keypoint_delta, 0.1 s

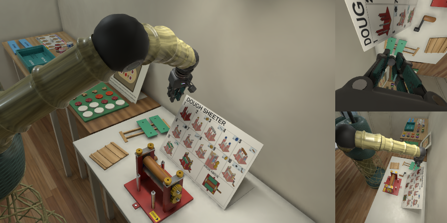R 50 629 1016, -16 92 36, -90 1 -43, 18. Base. Camera 913, 2 58 82, 100 -3 0

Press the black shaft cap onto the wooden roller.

R512494434463483518495482533 B500500500
